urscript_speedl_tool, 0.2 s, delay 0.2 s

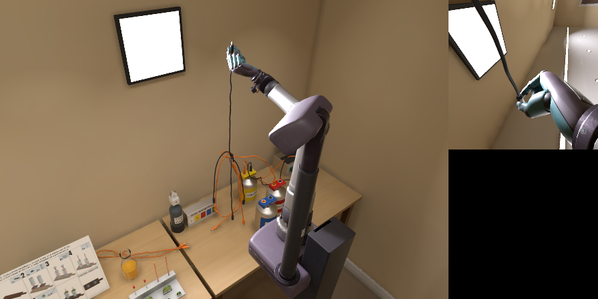R 34 404 1275, -33 -77 55, -87 1 -50, 2, tips 14 35 124, 16 59 126, 7 45 63, -10 44 55, -22 42 50. Base. Camera 2266, 0 58 81, 100 0 0

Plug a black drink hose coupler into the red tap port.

speedl(in_tool([-0.002, 0.003, 0.007, 0.00, 0.00, 0.00]), a=5)
rq_move(255)
set_thumb([0.000, 0.000, 0.000])
set_index([0.000, 0.000, 0.000])
set_middle([0.000, 0.000, 0.000])
set_ring([0.000, 0.000, 0.000])
set_little([0.000, 0.000, 0.000])
set_base([0.000, 0.000, 0.00])
